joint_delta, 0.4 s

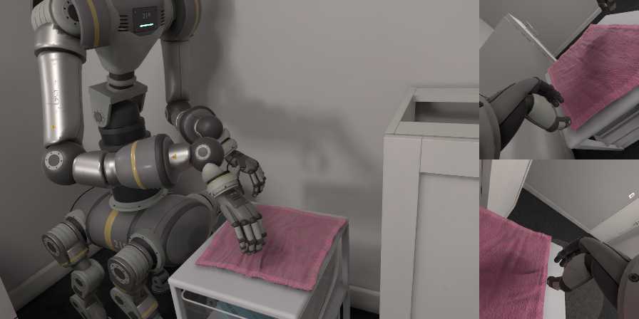R joints 34 29 -30 97 1 -70 54, 622 -227 696, 2 -1 -100, 94 -34 2, 28, tips 13 19 104, 17 59 106, 3 60 105, -11 60 102, -23 61 92. L joints 10 0 -34 108 -30 -66 39, 478 0 675, 5 0 -100, -100 -4 -5, 28, tips 12 -19 105, 18 -60 105, 3 -60 105, -10 -60 102, -23 -62 92. Torso joints 186. Camera 1005 -783 1152, -53 76 -37, 84 53 -12

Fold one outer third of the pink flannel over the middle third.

R352624498643536611462499t500500500i500500500m500500500r500500500l500500500 L521527470493509486539501t500500500i500500500m500500500r500500500l500500500
